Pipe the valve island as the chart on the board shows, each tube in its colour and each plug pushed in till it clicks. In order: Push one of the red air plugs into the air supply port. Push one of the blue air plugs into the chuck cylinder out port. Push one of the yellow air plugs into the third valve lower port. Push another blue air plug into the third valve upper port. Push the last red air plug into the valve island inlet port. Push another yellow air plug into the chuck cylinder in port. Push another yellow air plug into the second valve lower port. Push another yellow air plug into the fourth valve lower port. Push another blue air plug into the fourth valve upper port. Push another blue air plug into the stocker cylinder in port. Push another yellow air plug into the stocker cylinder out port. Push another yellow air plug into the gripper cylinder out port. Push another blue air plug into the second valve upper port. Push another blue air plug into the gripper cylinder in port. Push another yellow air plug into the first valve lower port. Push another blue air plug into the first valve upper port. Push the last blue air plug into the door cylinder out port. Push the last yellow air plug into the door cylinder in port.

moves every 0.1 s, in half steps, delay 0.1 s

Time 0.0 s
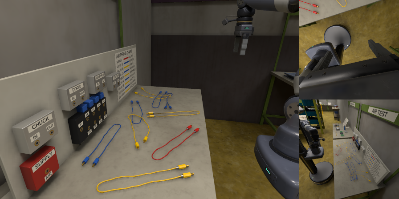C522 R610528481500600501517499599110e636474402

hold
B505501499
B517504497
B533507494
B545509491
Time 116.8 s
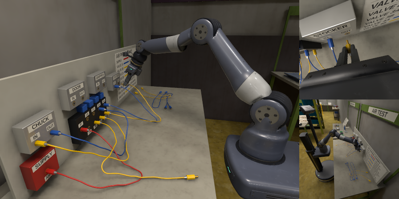C522 R462572497452587510520500598013e554504438

R487498508
R486498504
R487498502
R489498503
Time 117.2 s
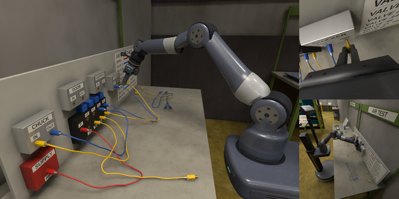C522 R459572498452587510520500598013e551507439

R493498502
R497498501
hold
hold
R493498502
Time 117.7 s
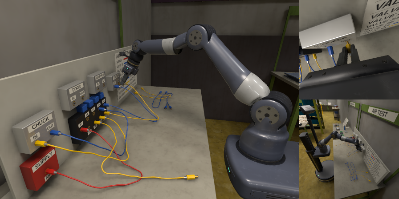C522 R458572498452587510520500598013e551508439

R486498504
R482498504
R482498504
hold
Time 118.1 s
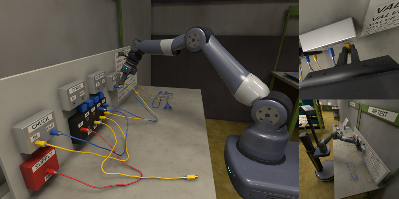C522 R456572499453588510520500598013e548511440

hold
R499498502
R507498498
R509498499
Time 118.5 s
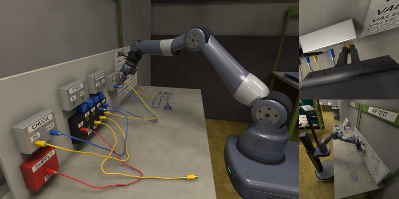C522 R456572499452587510520499598013e549509440

hold
R507498498500500500500
hold
hold
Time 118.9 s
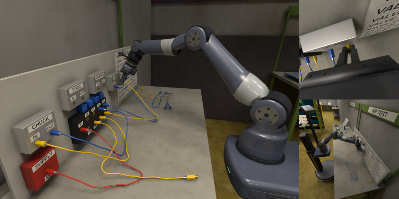C522 R456572499451587511520499598013e550509440

R504498499501500498515
R502498501501500498513
hold
R503496497500500500504
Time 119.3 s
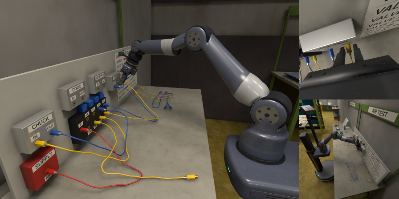C522 R457572499452587511520499598026e549509440

R514476490500496500500
R527460477500486500500
R545472445499464502500
R558496414499440502500
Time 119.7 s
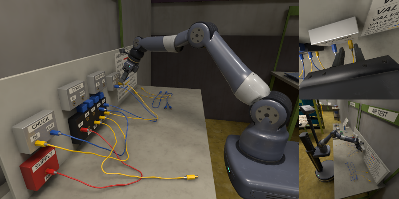C522 R462567493451587504507499600030e554502437

R564512395500428500500
R564520389500422500500
R562524388498420499500
R563526386498420499500
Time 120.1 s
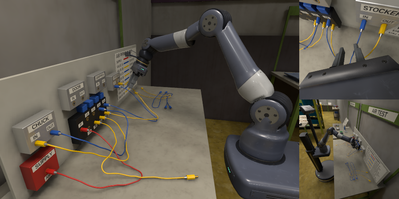C522 R475571470455587478453499588030e562494431

R563526386498420499500
R565524387498420499500
R565526387498420499500
R565526385500418500500
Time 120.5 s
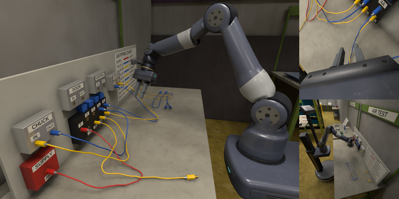C522 R488577446475587457412499548030e563490426

R565526387500418500500
R564524389498420499500
R564526389498420499500
R564526389500420500500
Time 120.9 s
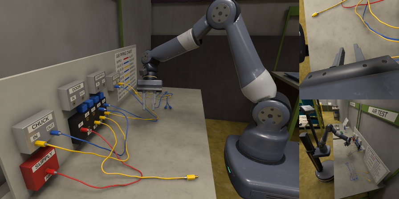C522 R502583422504587450401499490030e562488417

R564526389501422498500
R564524390499422497500
R564524389498420499500
R564524390498422499500
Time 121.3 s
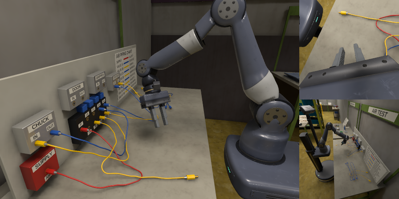C522 R515589398532587462424499435030e561486405

R564524390500422500500
R563526392500424500500
R562530396498426499500
R554532408498434499500
